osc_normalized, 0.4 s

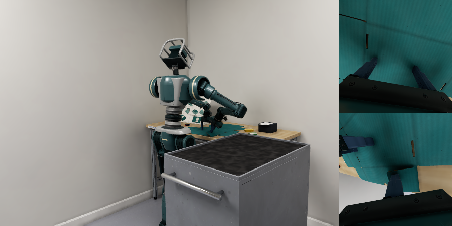R 351 -91 36, 0 51 -86, -1 -86 -51, 0. L 455 33 15, 0 0 -100, 0 -100 0, 96. Base. Camera -1516 -1424 533, 71 69 -14, 70 -72 -3

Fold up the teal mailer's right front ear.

[0.006, -0.153, 0.225, -0.005, -0.002, 0.001, 1.00, 0.000, 0.000, 0.000, 0.000, 0.000, 0.000, -0.75, 0.000, 0.000, 0.000]
